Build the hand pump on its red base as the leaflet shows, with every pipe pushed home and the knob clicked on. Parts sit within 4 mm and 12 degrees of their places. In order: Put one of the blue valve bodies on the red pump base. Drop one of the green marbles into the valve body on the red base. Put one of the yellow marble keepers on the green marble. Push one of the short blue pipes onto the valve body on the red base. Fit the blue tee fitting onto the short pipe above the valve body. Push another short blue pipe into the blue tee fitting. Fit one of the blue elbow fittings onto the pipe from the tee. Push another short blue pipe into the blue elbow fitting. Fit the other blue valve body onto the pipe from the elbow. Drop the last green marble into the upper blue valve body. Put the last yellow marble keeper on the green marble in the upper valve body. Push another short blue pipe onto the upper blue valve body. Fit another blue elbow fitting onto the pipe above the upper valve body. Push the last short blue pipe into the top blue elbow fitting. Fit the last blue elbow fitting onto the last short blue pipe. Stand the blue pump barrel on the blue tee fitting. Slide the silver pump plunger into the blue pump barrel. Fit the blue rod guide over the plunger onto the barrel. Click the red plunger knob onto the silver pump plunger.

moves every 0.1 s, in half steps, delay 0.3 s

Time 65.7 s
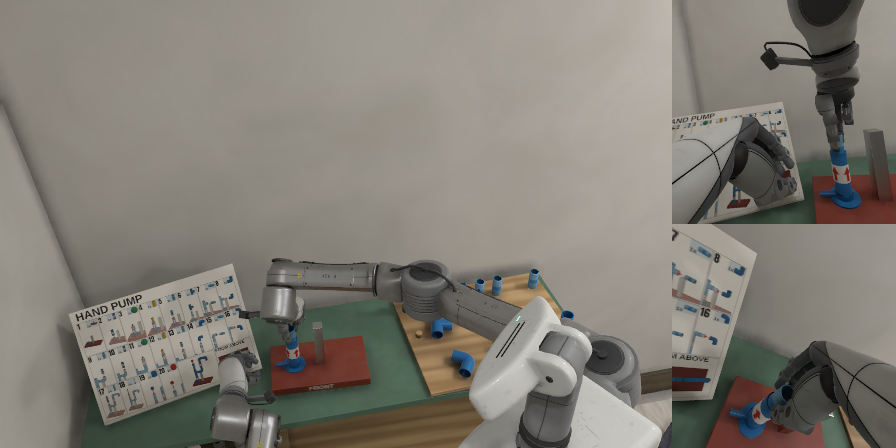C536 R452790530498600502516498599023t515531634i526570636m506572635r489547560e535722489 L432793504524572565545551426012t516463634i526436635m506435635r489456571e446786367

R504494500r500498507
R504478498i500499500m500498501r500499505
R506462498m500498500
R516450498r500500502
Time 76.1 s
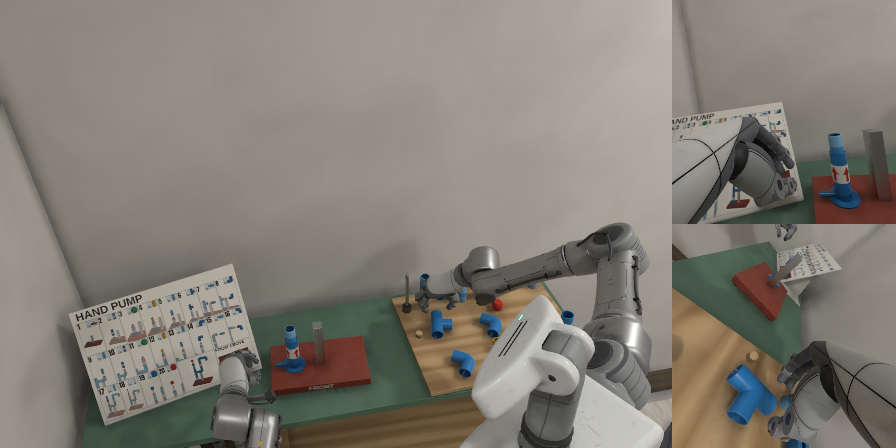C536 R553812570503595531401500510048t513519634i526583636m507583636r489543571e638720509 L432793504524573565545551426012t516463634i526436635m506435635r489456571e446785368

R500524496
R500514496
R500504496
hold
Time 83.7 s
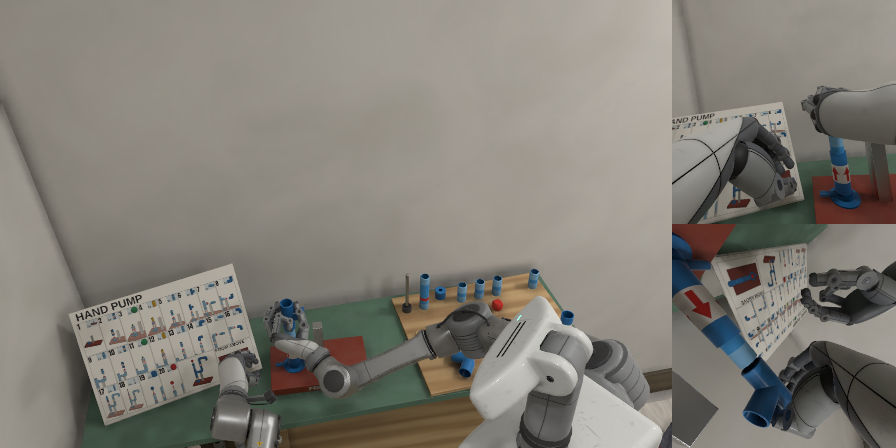C536 R453769530491463592401499490026t515528634i526570635m507571635r489547560e564759496 L432793504524572565545551426012t516463634i526436635m506435635r489456571e446785367

R502504500t499519495
R502512498t499519495
R502516498t499519495
R502518498t499519495
R502518498t499519495
R502518498t499519495
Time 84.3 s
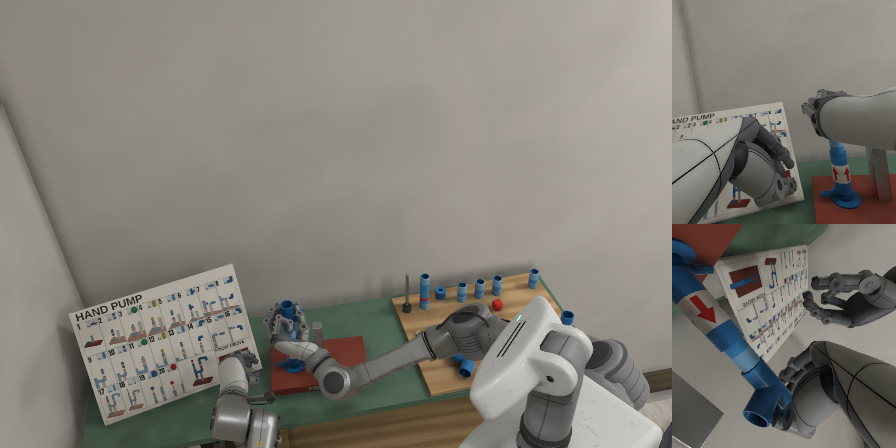C536 R453771530491463592401499490026t515528634i526570635m507571635r489547560e563760495 L432793504524572565545551426012t516463634i526436635m506435635r489456571e446785367

R502518500t499520495
R502516500t499520495
R502514500t499521494
R502508500t500524493i498489497m500490496
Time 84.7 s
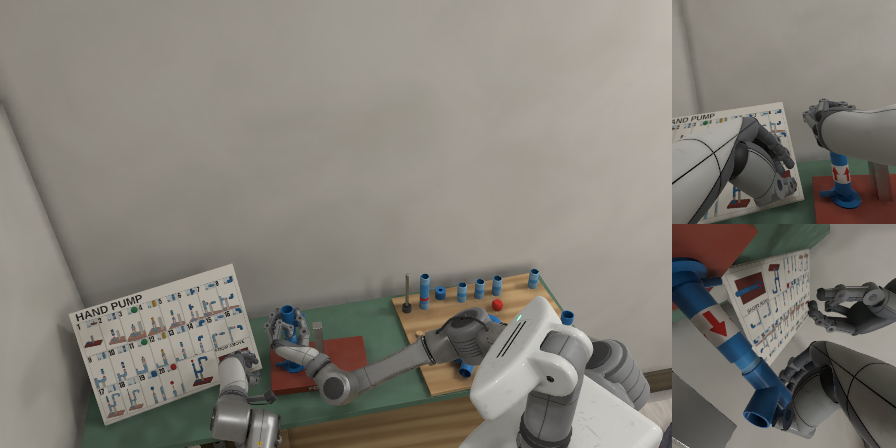C536 R452775530491463592400499490026t515528634i526570635m507571635r489547560e563762494 L432793504524572565545551426012t516463634i526436635m506435635r489456571e446785367

Rt500526492i498488497m500488496
Rt500527491i498487496m500488495
Rt500527491
Rt500527491m499488495
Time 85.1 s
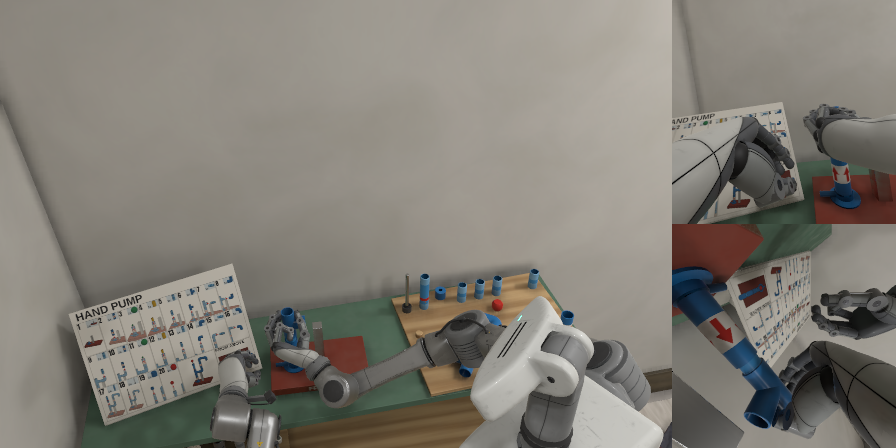C536 R452777530491462592401499490026t515528634i525569636m507571635r489547560e562763492 L432793504524572565545551426012t516463634i526436635m506435635r489456571e446785368

Rt500527491
Rt500527491i499488496
Rt500527491
Rt500527491
R502502500t500527491
R502500500500502500500t500521494i498491498m500491497
Rt500507498i499497499m500497499
Rt500499500i500501500m500501500
R502498498500500500500
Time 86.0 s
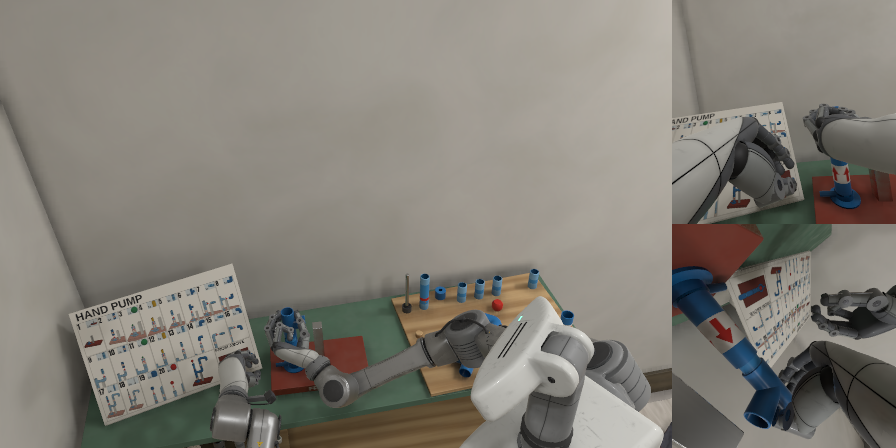C536 R452777530492462592400499490026t515528634i526569635m507571635r489547560e562763492 L432793504524572565545551426012t516463634i526436635m506435635r489456571e446785368

Ri500501500m500501500
Rt500500499i500501500m500501500
R504498500t500498500i500503500m500503500
Rt499495500i500508500m500506500r500499503
Rt499492500i500510500m500508500r500497506
Rt499495500r500497507
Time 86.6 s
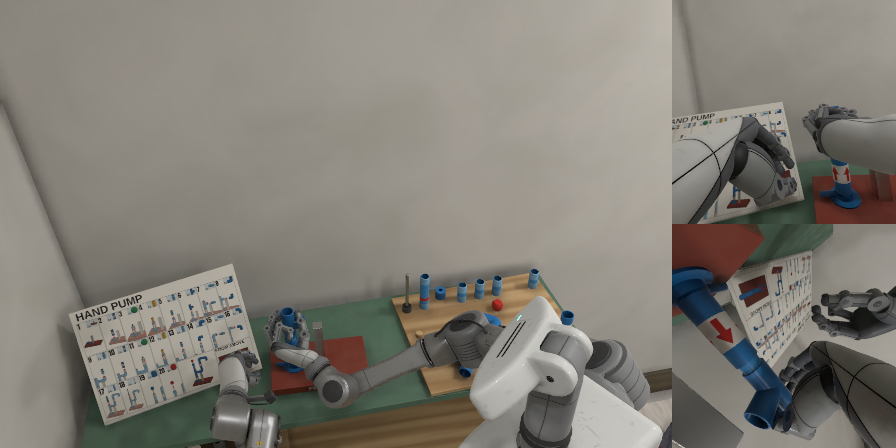C536 R452777530492462592400499491031t514525634i526571636m507573636r489547560e562763492 L432793504524572565545551426012t516463634i526436635m506435635r489456571e446785367

Rr500498507
Rt500501500
R502498496r500500503
R502504482r500500502
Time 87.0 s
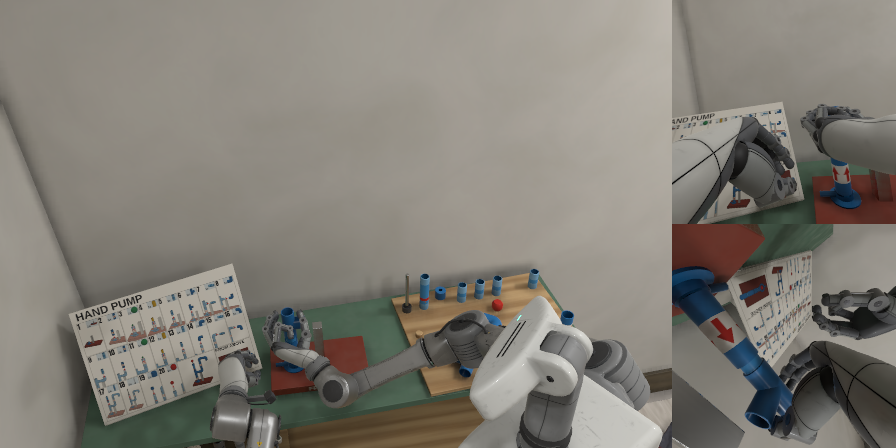C536 R452777531492462592400499491046t513519634i526581636m507580636r489544566e562763492 L432793504524572565545551426012t516463634i526436635m506435635r489456571e446785367

R505510466t500502500i500498500m500497500
R507514454498500500500t500503500m500498500e496514488
R515514450496502502500t501511498i499494499m500494498r500500498e498516488
R536510443488504506500t500502500i500498500m500499500r501500500
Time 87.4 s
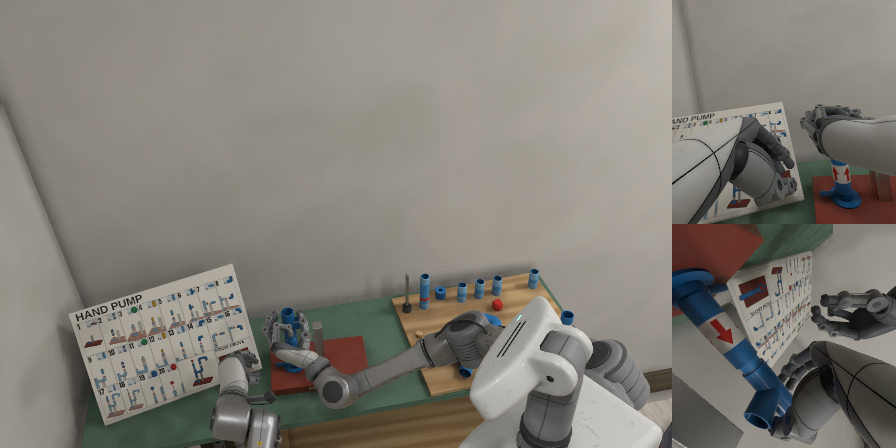C536 R452778528492462592400499491046t513519634i526582636m507581636r489544571e562764491 L432793504524572565545551426012t516463634i526436635m506435635r489456571e446785367

R560506440482508510500t500506499i499496499m500496499r500500499
R585496454478510511500t499497501i500501500m500501501r500500501
R601488473474510513500i500501500
R606482495472512513500e578516514
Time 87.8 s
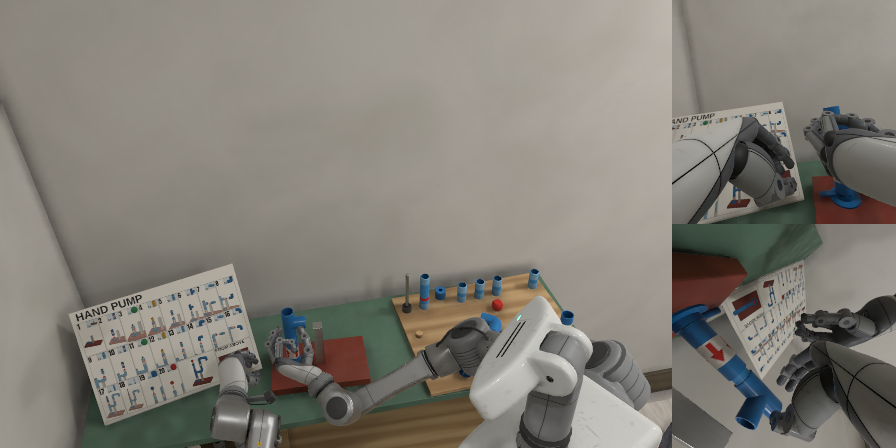C536 R457781517494469595400496492035t515526633i526577635m507577635r490543570e567770490 L432793504524572565545551426012t516463634i526436635m506435635r489456571e446785367

R606482509470514515500m500501500e578510514
R602482519470514515500e576510512
R597484525470514515500e576508508
R591484531470514515500e572504506
